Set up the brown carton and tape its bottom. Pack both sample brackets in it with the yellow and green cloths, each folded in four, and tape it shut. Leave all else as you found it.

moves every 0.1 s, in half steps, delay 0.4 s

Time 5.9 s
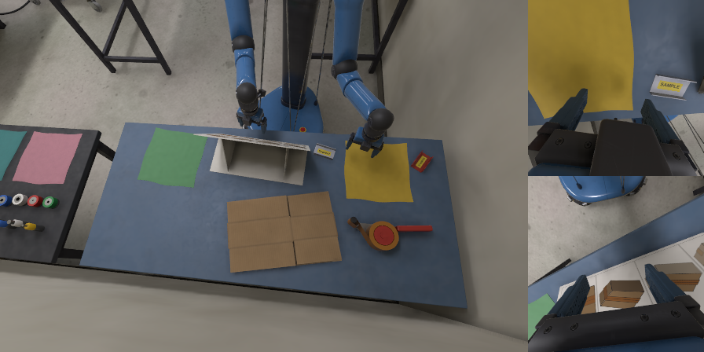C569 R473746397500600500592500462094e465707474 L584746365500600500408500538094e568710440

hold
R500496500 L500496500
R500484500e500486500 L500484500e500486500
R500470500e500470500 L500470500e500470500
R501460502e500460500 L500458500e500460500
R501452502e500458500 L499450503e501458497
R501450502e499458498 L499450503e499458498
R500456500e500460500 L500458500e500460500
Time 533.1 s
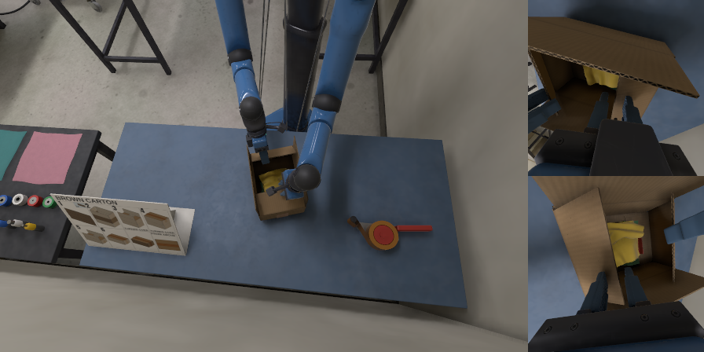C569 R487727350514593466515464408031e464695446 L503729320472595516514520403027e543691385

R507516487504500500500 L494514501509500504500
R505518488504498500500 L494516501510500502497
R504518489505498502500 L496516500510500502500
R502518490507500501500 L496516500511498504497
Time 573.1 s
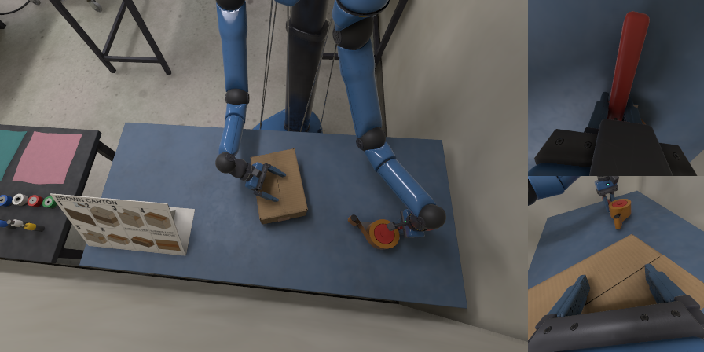C569 R501737324582551475470500404094e458721417 L616761287501600499498499400026e583711360

L482460513480514501500
L480464514478514500500
L479466517476516501500
L477468516474520502500
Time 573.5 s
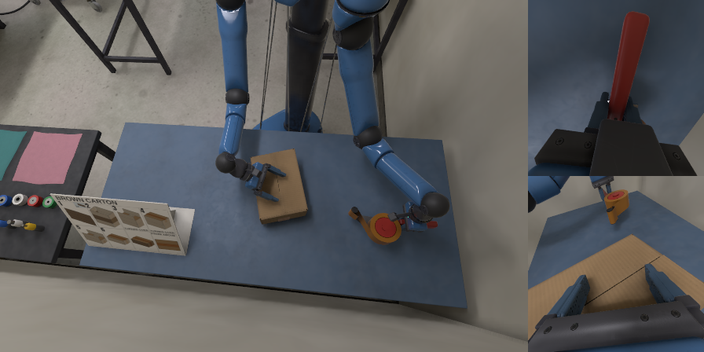C569 R501737324582551475470500404094e458721417 L614751290500599490491490401026e582715364

L477470516474520502500
L478470518476518501500
L477468516476518501500
L475468517474520502500
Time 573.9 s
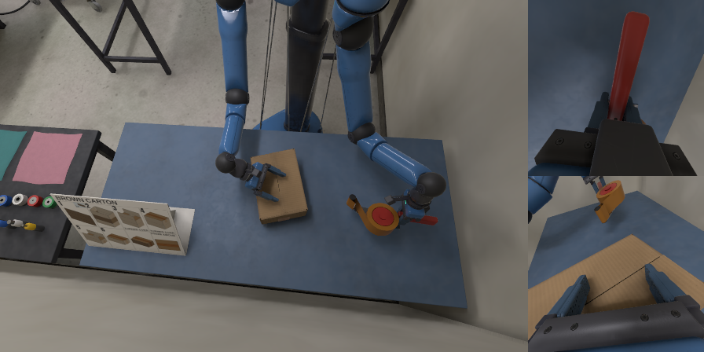C569 R501737324582551475470500404094e458721417 L611744293499597475480475405026e579722373

L476468519474520502500
L476468519473518500500
L476468519473518500500
L471470519476520501500
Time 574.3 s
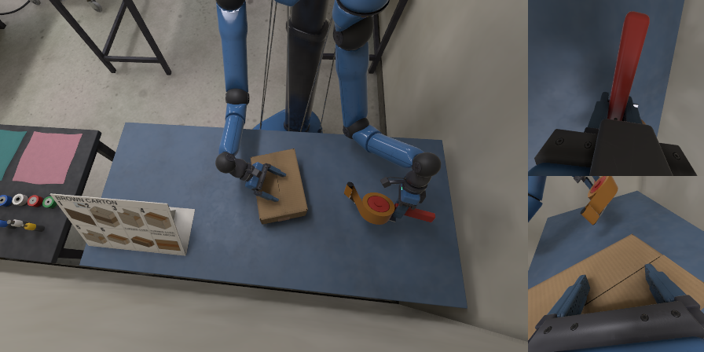C569 R501737324582551475470500404094e458721417 L605736298492589454465455418026e577727382

L471470519476520501500
L471470519474518502500
L471472521474518502500
L469472522476520501500
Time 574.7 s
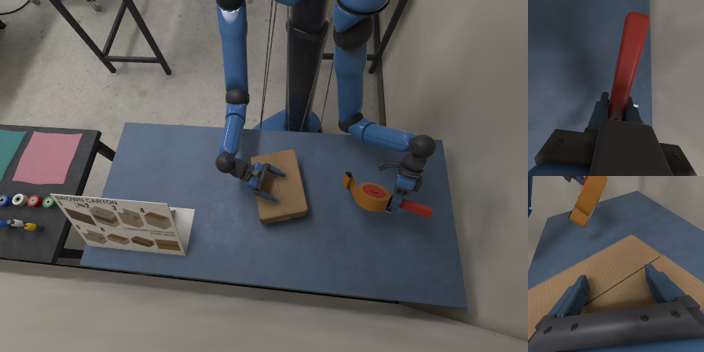C569 R501737324582551475470500404094e458721417 L600730302486579440455441433026e574731391

L469472522476520501500
L469472522474520502500
L469472522474520502500
L470472524476518501500
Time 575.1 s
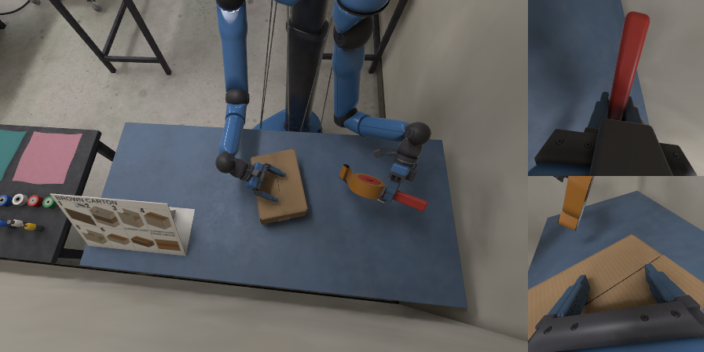C569 R501737324582551475470500404094e458721417 L593723308474564428445429456026e570734400

L470472524476518501500
L470472524476520501500
L472472525474520502500
L472474525474520502500
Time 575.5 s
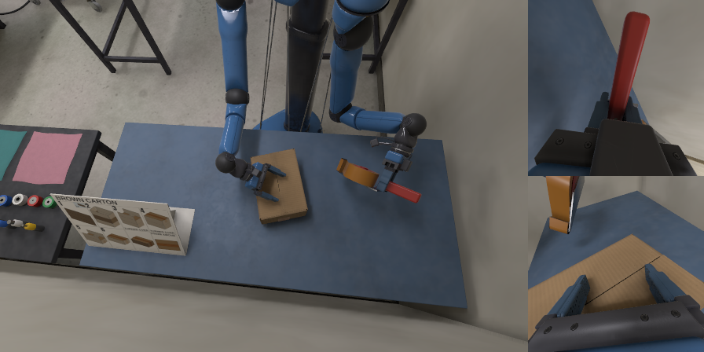C569 R501737324582551475470500404094e458721417 L587717313464550422441423478026e566736407

L477474525476518501500
L480474528476518501500
L483474529475520499500
L483476529476520501500
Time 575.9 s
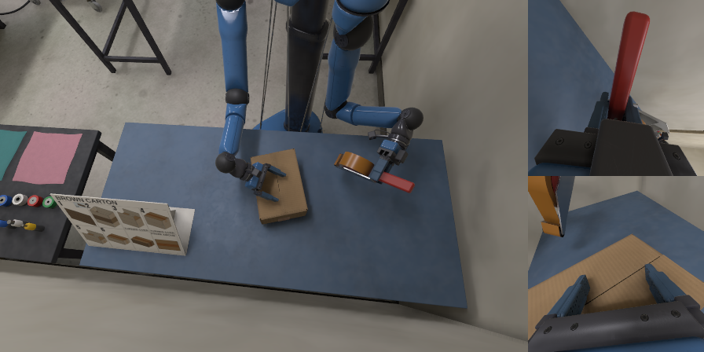C569 R501737324582551475470500404094e458721417 L580710320450532420440421506026e562737412

L481476530476520501500
L480476528476520501500
L473478522480520501500
L462482514485520501500
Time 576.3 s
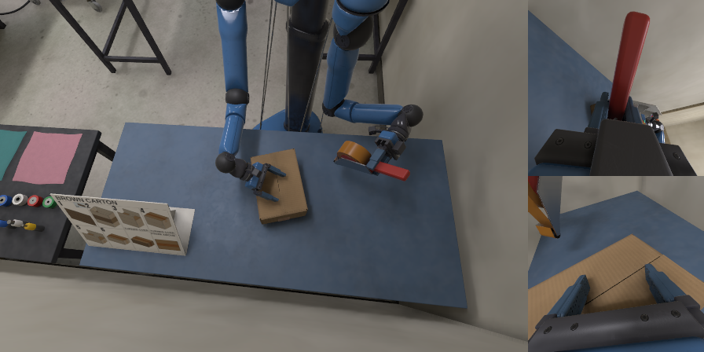C569 R501737324582551475470500404094e458721417 L576704327438516423442425531026e560737415

L450486507490522503500
L442488500495522503500
L435490495498522501500
L429490493500522500500
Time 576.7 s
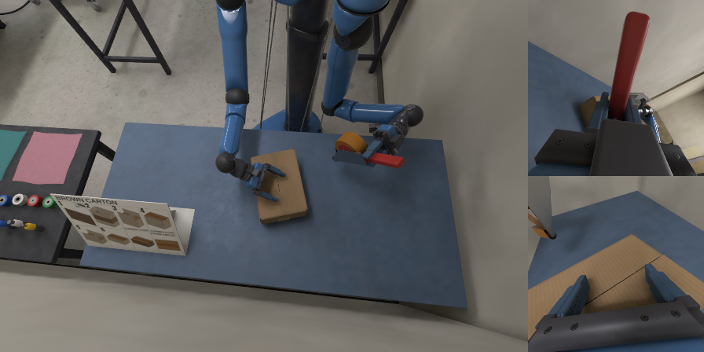C569 R501737324582551475470500404094e458721417 L571699334427503432448432552026e559737416

L428492491503522501500
L429492493503522501500
L432492498503520501500
L436492501503518501500
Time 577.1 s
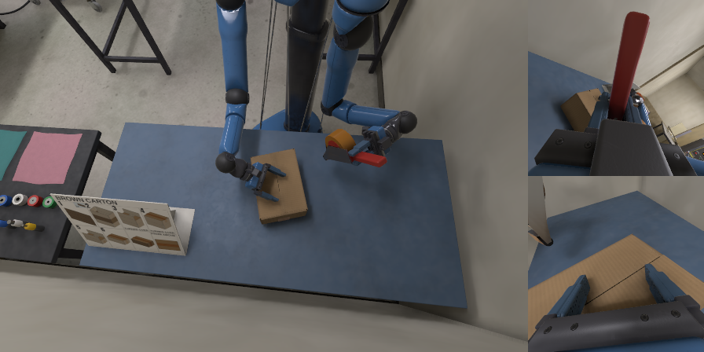C569 R501737324582551475470500404094e458721417 L558697334416500445459434563026e558737416

L437492505501518502500
L437490507500518500500
L437490509502516499500
L440492510503514501500
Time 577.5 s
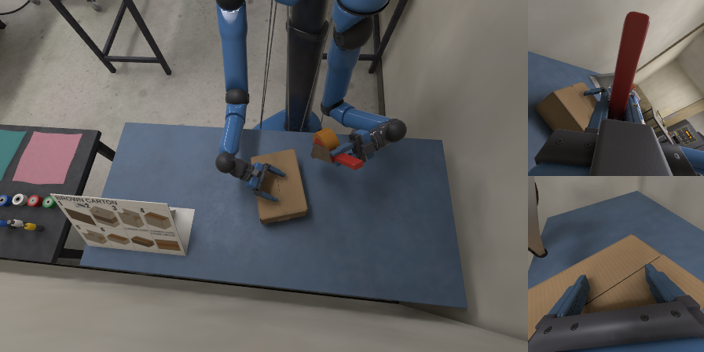C569 R501737324582551475470500404094e458721417 L544695334409500458468434568026e559737415

L442494513503514501500
L443494515502512499500
L445496516500508500500
L449500519500508500500
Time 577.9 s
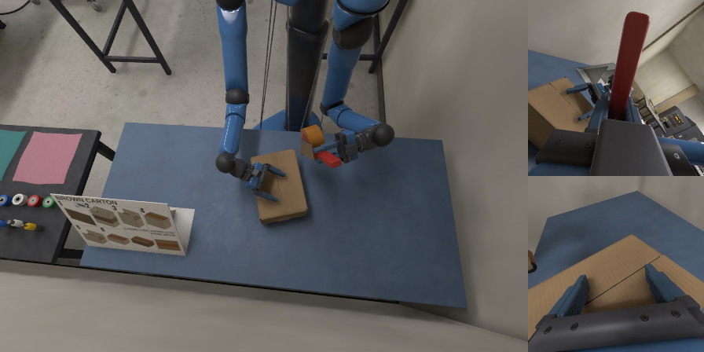C569 R501737324582551475470500404094e458721417 L528693337404500471479434572026e558737415

L451502522500506500500
L451504522500506500500
L452504524499506498500
L454504523497504499500
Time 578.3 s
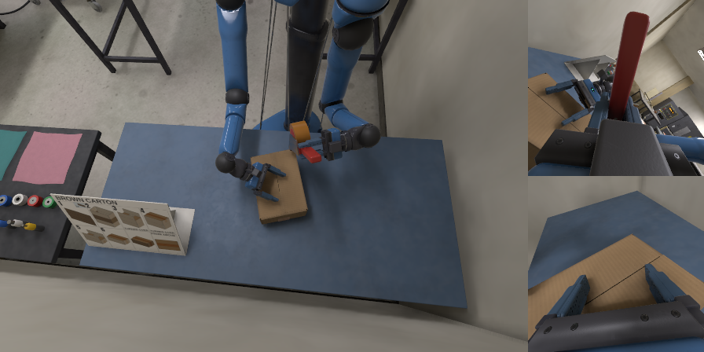C569 R501737324582551475470500404094e458721417 L515692341402500479485435574026e557737417

L456508524496502500500
L462510526493502499500
L466512526492502497500
L468514525489500496500
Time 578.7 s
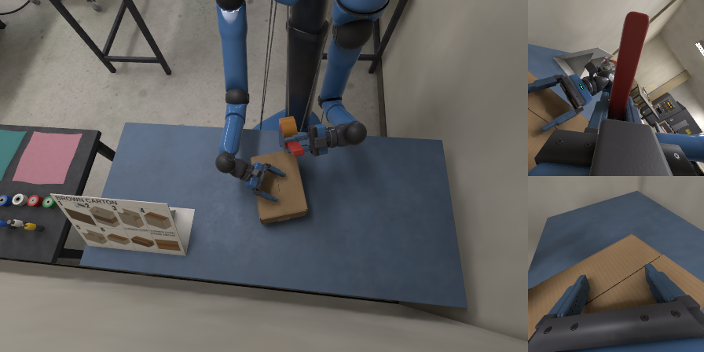C569 R501737324582551475470500404094e458721417 L504693347401500484488437576026e556737422

L471518526487500497500
L473520527486500498500
L477520525483500497500
L481520525482502496500
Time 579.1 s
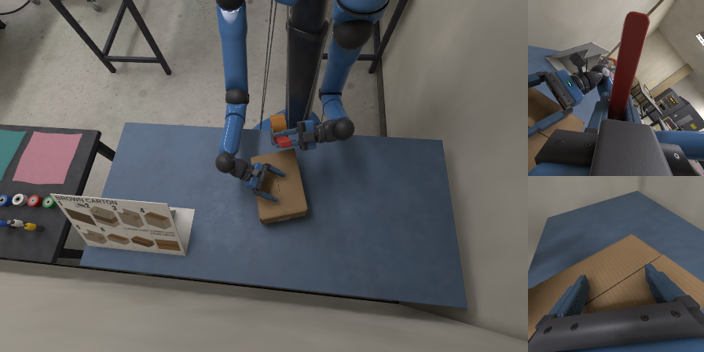C569 R501737324582551475470500404094e458721417 L497695353401500485488441580026e557736430

L486522525482502496500
L488524521480500496500
L491524518480500496500
L494522514483500497500
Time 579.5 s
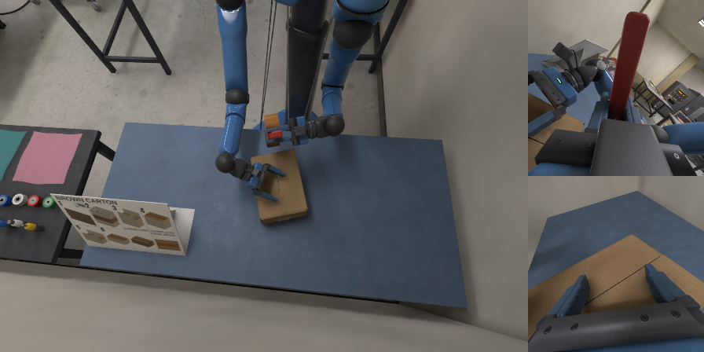C569 R501737324582551475470500404094e458721417 L490700360401500485487455588026e561734439

L496518509487500497500
L499514503490500498500
L499508498495500498500
L500504496497500499500
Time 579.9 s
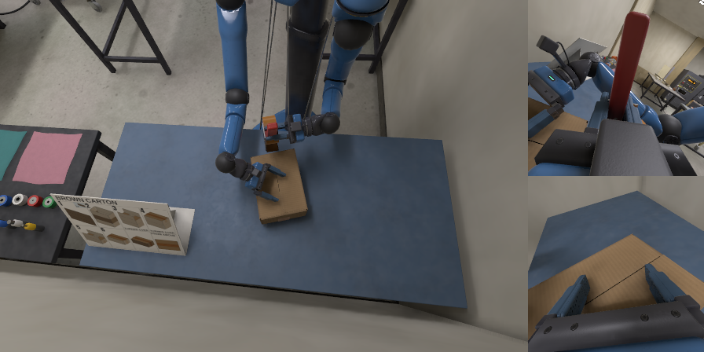C569 R501737324582551475470500404094e458721417 L488705365401500485486470594026e564732446

L500502496
hold
hold
L499500494
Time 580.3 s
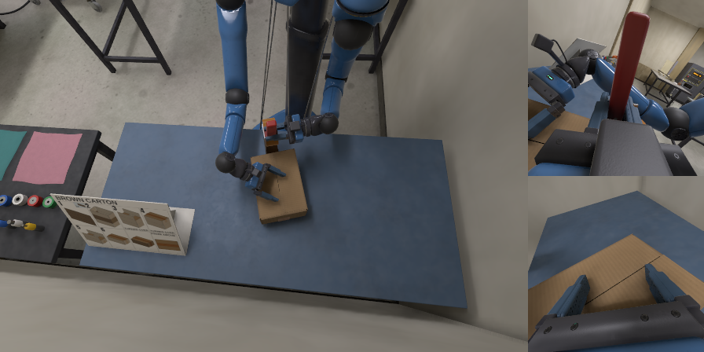C569 R501737324582551475470500404094e458721417 L488708366401500485485477596026e565731449

L499500489
L501500488500500500500
L503498487
L503498487
L501500488
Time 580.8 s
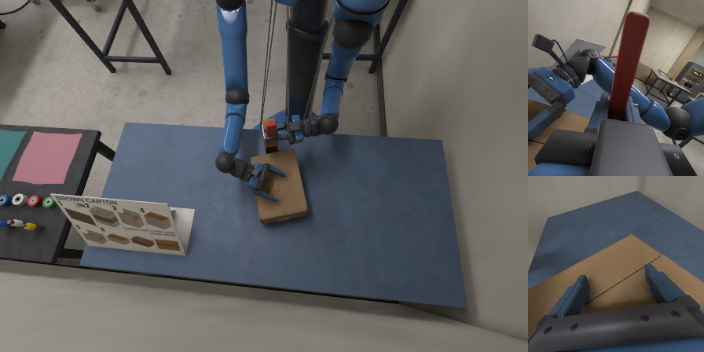C569 R501737324582551475470500404094e458721417 L488708366401500485485478596026e565731448

L501500488
L501498488
L502498490
L502500490
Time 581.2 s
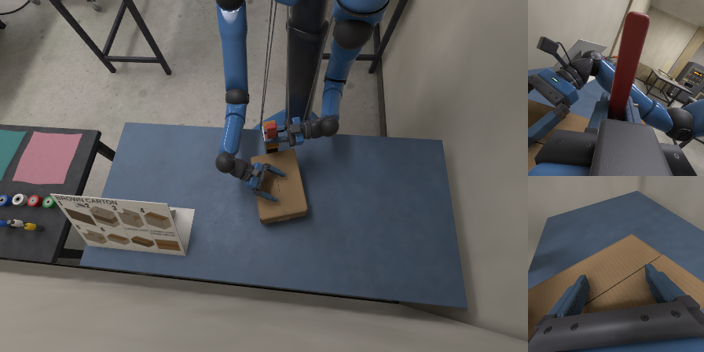C569 R501737324582551475470500404094e458721417 L488708364401500485486478596026e564732446

L502500490
hold
hold
hold
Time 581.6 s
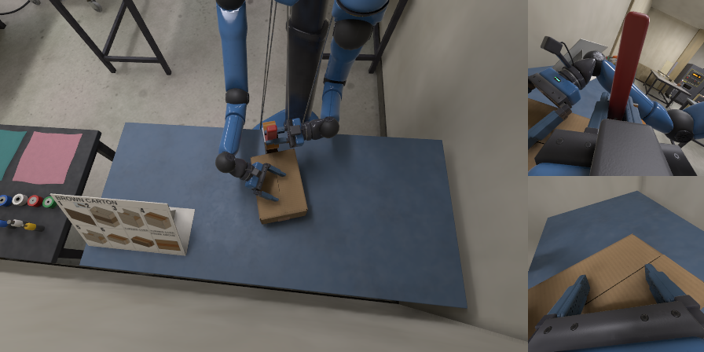C569 R501737324582551475470500404094e458721417 L488708363401500485486476596026e563732445

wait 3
L501498493
L501496493
L501492493
L501488493495500498500
L501488493
L501488493496500500500
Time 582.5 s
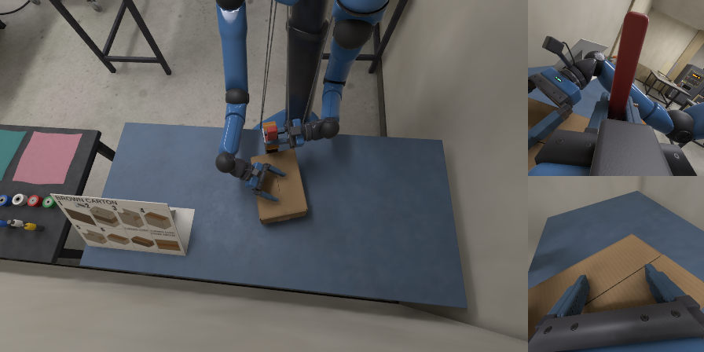C569 R501737324582551475470500404094e458721417 L488708362401500485486475596026e563733444

L501486493
L501486493
L501486493
L501486493497500499500
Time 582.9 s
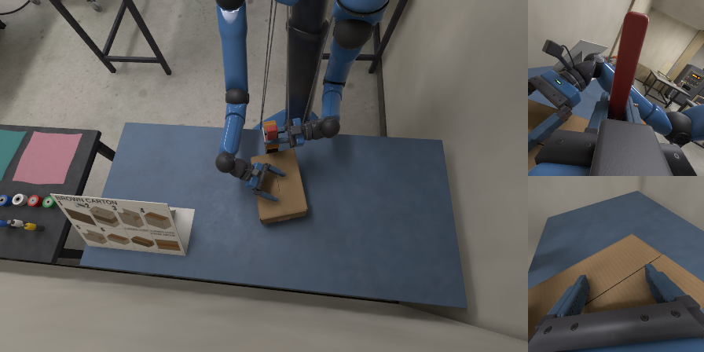C569 R501737324582551475470500404094e458721417 L488706362401500485486474596026e563733443

L500488491
L500488491
L502486490498500501500
L502486490
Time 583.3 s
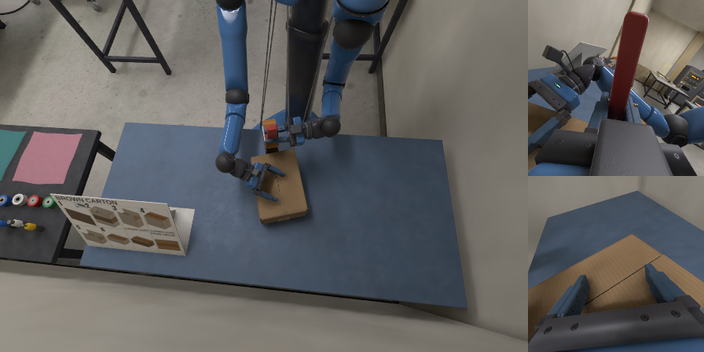C569 R501737324582551475470500404094e458721417 L488704362401500485486474596026e562733442

L502488490497500499500
L502488490497500499500
L502488490498500501500
L500490491
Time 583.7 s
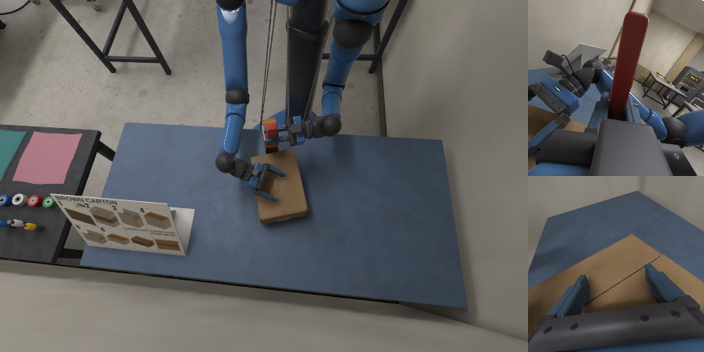C569 R501737324582551475470500404094e458721417 L488701361401500486486472595026e562734440

L500492491497498499500
L501494493
hold
hold
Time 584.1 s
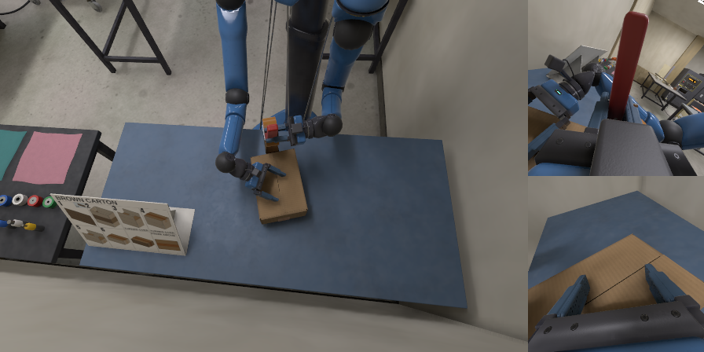C569 R501737324582551475470500404094e458721417 L488699360401500486486470594026e561735438

L501496493497500499500
L500494491
L500492491498500501500
L502490490498500501500
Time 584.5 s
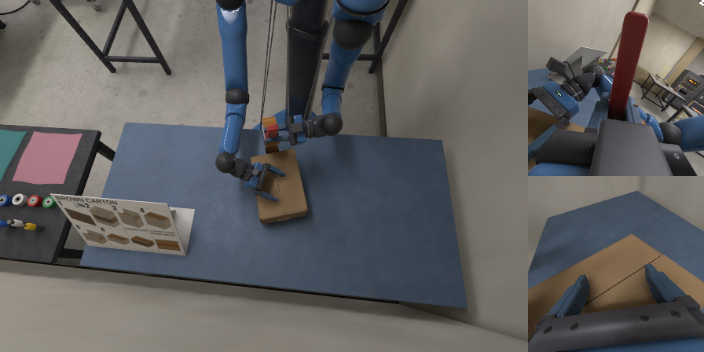C569 R501737324582551475470500404094e458721417 L488698359401500485486469594026e561735437

L503490487500500500500
L501490488
L501492488500500500500
L503494487
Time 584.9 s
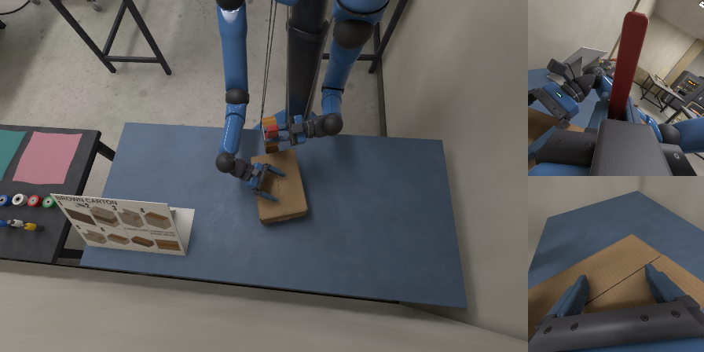C569 R501737324582551475470500404094e458721417 L488697359401500485486468594026e561735436

L502494486500500500500
L502494486500500500500
L502496486500500500500
L502496486500500500500
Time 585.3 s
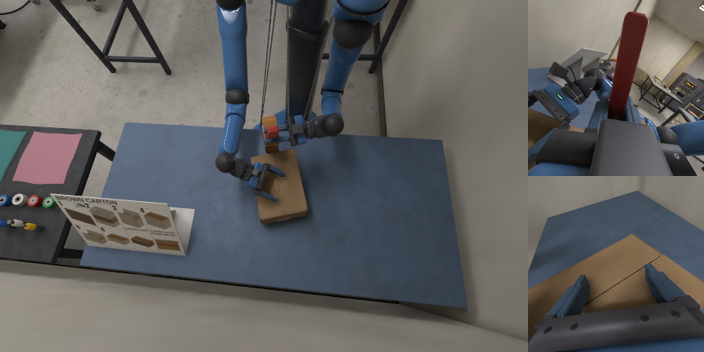C569 R501737324582551475470500404094e458721417 L489695357401500485486465593026e560735433

L502496486500500500500
L502496486500500500500
L504498485500500500500
L503500483500500500500
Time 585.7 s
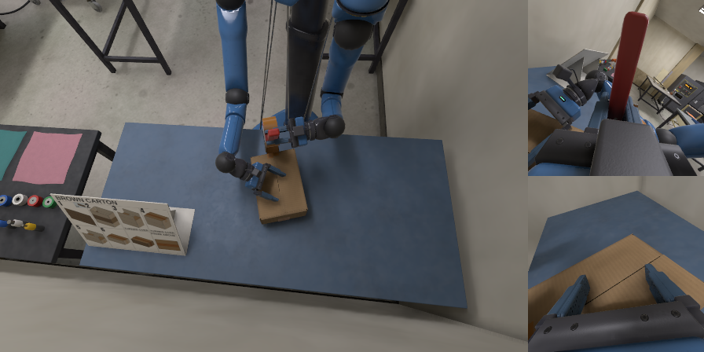C569 R501737324582551475470500404094e458721417 L489694355401500485486463592026e559736430

L501500484500500500500
L502500486500500500500
L502502486500500500500
L502502486
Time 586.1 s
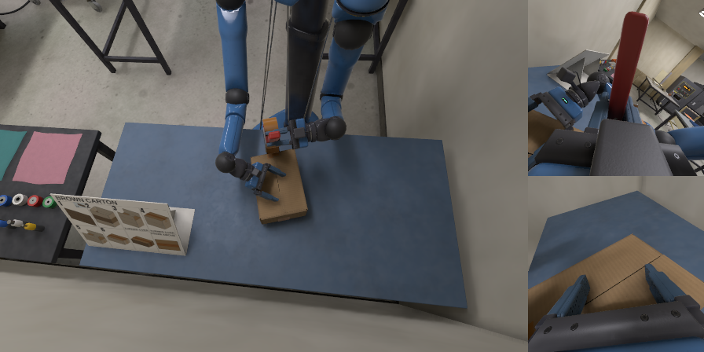C569 R501737324582551475470500404094e458721417 L490693353401500485487460591026e559736427

L502502486503500501500
L502502486
L502502486503500501500
L500502487
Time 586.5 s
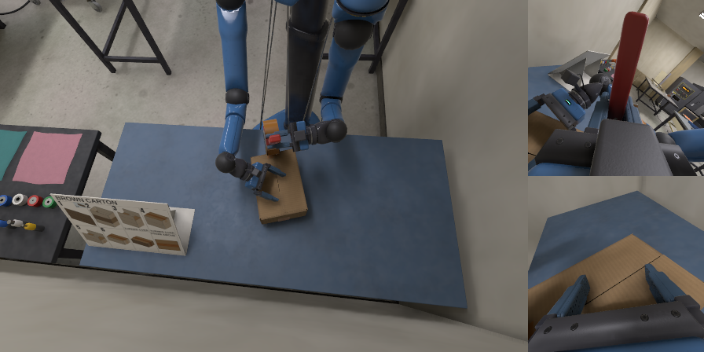C569 R501737324582551475470500404094e458721417 L490692350401500485487459590026e558737424

L500502487
L503502487503500501500
L503502487
L502502486
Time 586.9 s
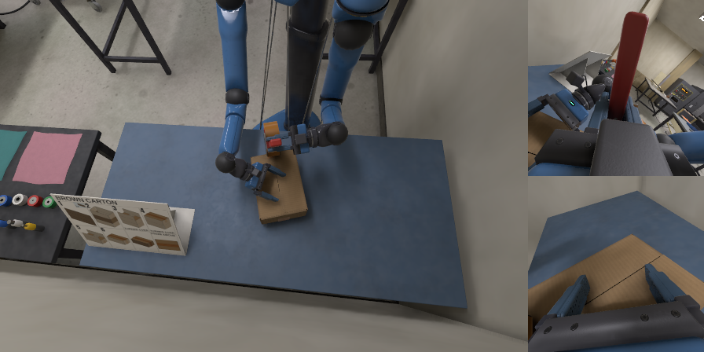C569 R501737324582551475470500404094e458721417 L490693348401500485487457589026e558737422

L502502486503500501500
L500504487
L500502487
L503502487500500500500
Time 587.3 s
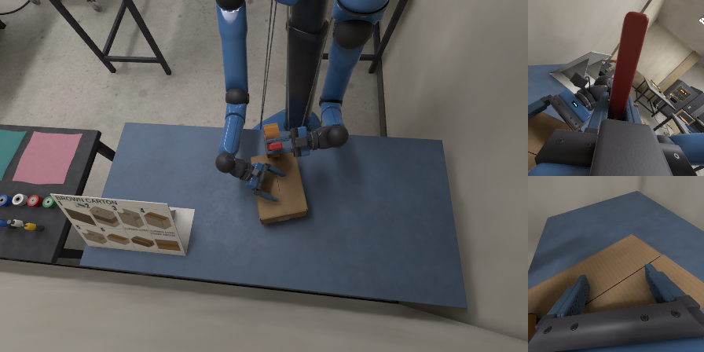C569 R501737324582551475470500404094e458721417 L491693345401500486487456589026e557737420

L502502490
L500502491502500499500
hold
L500502496
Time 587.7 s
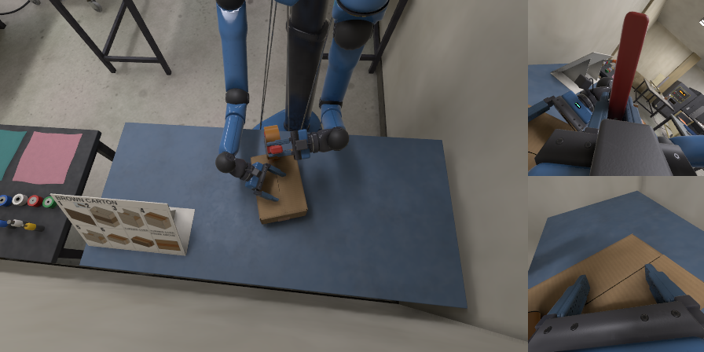C569 R501737324582551475470500404094e458721417 L491693343401500486487454588026e557737418

hold
hold
R498516501
R498514501
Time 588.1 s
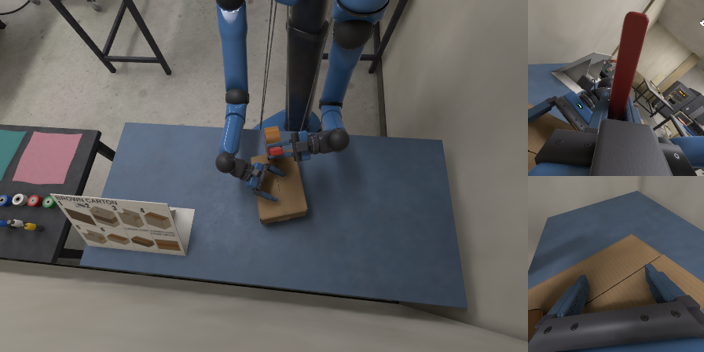C569 R501737324582551475470500404094e458721417 L491693342401500486487453587026e557737417

R500510500
R500504500
R496500500501498502500 L499504498
R489496501501496502500 L500504500498498501500
R481494503501494502500
R475494504501492502500
R471496501501490502500
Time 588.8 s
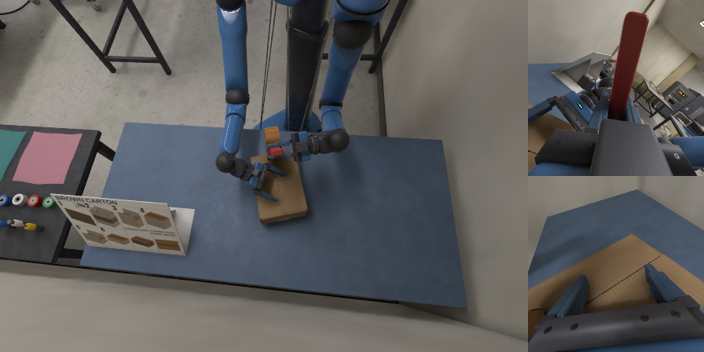C569 R501737324582552475471500404094e459721417 L491693342401500486487452587026e557737416

R471498501501488502500 L499504498
R471500501501486502500
R472500498501484502500
R471500496500482500500
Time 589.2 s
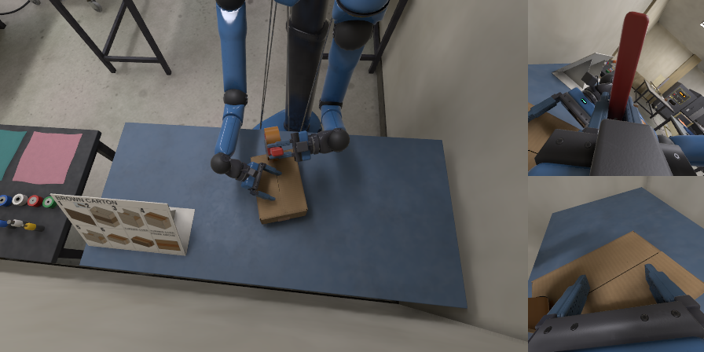C569 R497736325582553480476500403094e457720416 L491693342401500485487453587026e557737417

R473500496500484500500
R478504496500486500500
R482508496500488500500
R490510498
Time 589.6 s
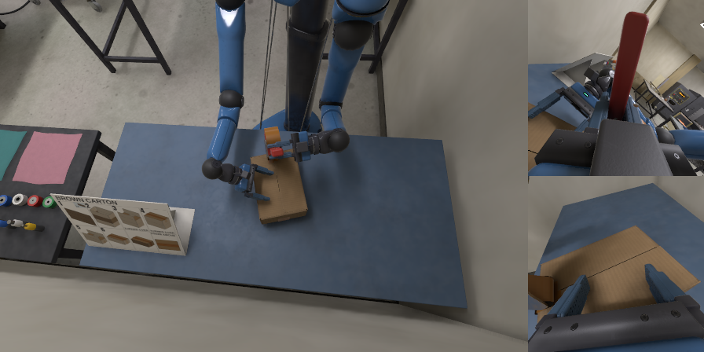C569 R490736325583554489487501401094e454715411 L491693342401500485487452587026e557737417

R496510500
R498510501
hold
R500512500
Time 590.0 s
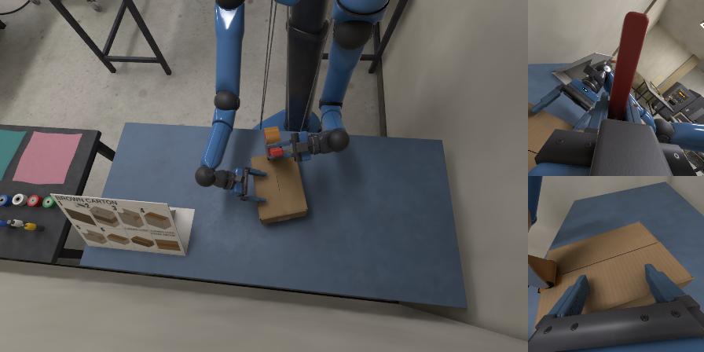C569 R486737324584554498497501400094e451709404 L491693342401500485487452587026e557737417

hold
L499504498
hold
hold
hold
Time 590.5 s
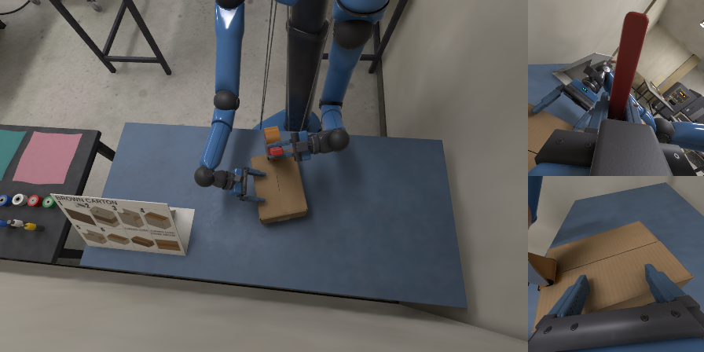C569 R485737324585553498497500400094e450709404 L491693342401500485487453587026e557737417

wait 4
R503514501
hold
hold
L499504494
L500504491
L502504486500500500500
L503504479
L504504473500500500500
L504504471503500501500
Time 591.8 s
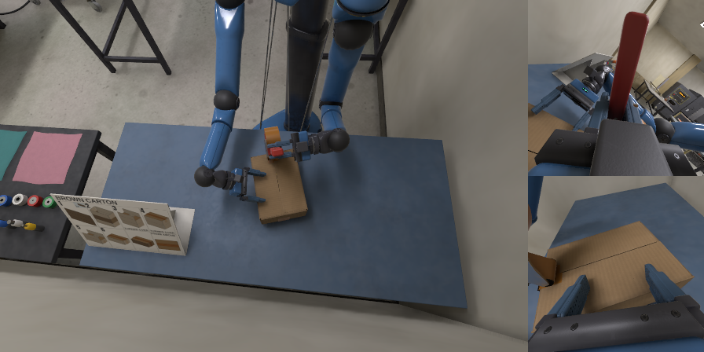C569 R485737324585553498497500400094e450709404 L491693342401500485487452587026e557737417

L504506471
L504504469500500500500
L504504469502500499500
L504504469
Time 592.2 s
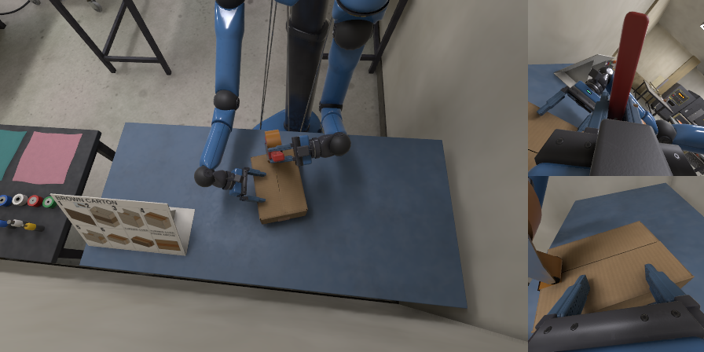C569 R485737324585553498497500400094e450709404 L492694337401500485487451586026e557737414

L505504470500500500500
L504504471503500501500
L504506471
L504506471502500499500
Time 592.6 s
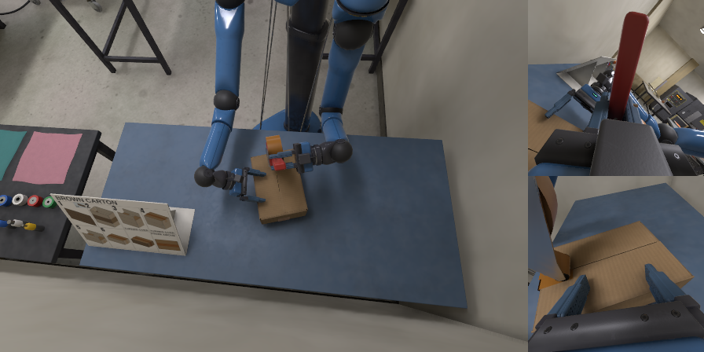C569 R485737324585553498497500400094e450709404 L493694331401500485487448584026e556736408

L504506471502500499500
L505506470503498501500
L505506470503498501500
L505504470502500499500
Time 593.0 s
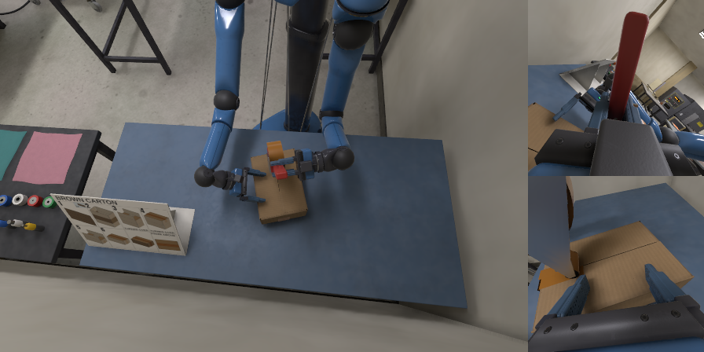C569 R485737324585553498497500400094e450709404 L493695326401500486488445583026e556736403

L504504471502500499500
L504506471503500501500
L504506471503500501500
L504504471502500499500
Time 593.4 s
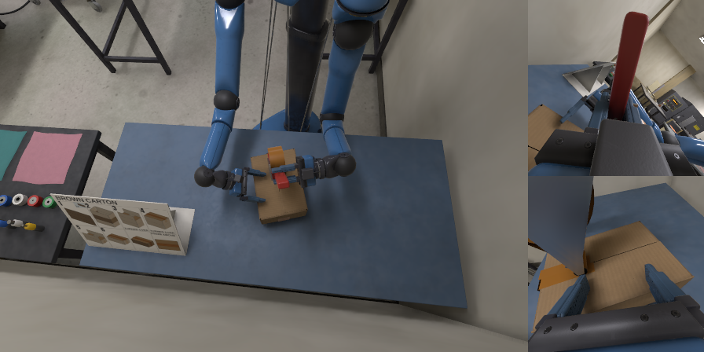C569 R485737324585553498497500400094e450709404 L494695320401500485488442581026e556735399

L504506471502500499500
L505506470503498501500
L505506470503498501500
L504506471502500499500
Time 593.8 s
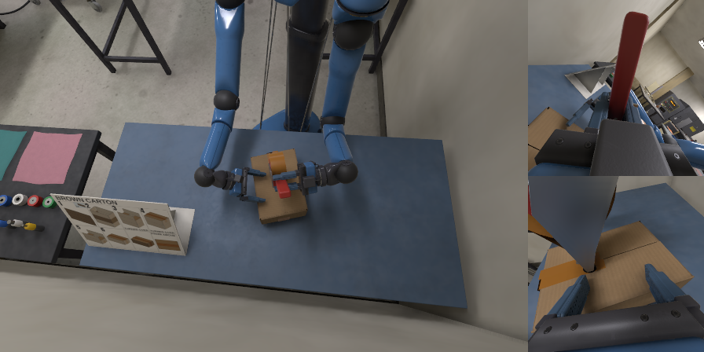C569 R485737324585553498497500400094e450709404 L495696314401500486489439579026e556734394

L504506471502500499500
L504506471503500501500
L504506473503500501500
L504506473503500501500
